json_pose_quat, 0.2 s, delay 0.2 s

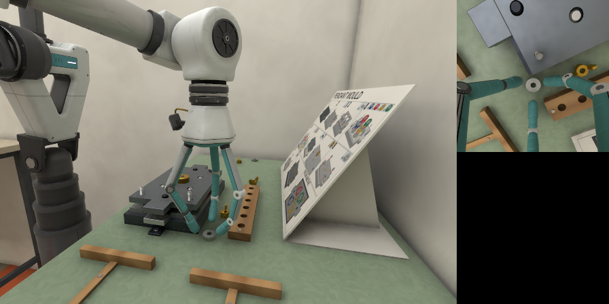R 601 -242 849, 0 0 -100, 83 55 0, 35, tips 0 -24 200, 21 12 200, -21 12 199. Base. Camera 700 -579 1066, -19 95 -24, 98 20 2
{"arm": {"position": [0.601, -0.242, 0.849], "rotation": [0.001, 0.472, 0.882, -0.001], "gripper": 0.035, "thumb": [0.000, -0.024, 0.200], "index": [0.021, 0.012, 0.200], "middle": [-0.021, 0.012, 0.199]}, "base": [0.000, 0.000, 0.000]}

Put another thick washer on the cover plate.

{"arm": {"position": [0.601, -0.241, 0.829], "rotation": [0.002, 0.472, 0.882, 0.000], "middle": [-0.021, 0.013, 0.199]}}
